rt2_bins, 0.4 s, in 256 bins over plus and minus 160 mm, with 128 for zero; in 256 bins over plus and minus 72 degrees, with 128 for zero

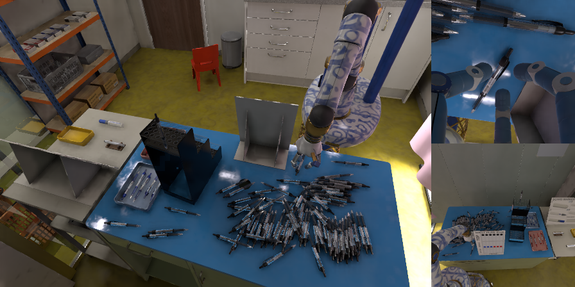R 441 -67 59, 1 -7 -100, -10 -99 7, 27, tips 0 -22 147, 18 11 146, -19 10 146. Base. Camera 1110 -71 858, -60 -33 -73, -41 91 -7

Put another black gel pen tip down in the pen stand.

0 117 121 110 128 128 129 206 128 128 128 128 128 128 128 128 128 128 128 128
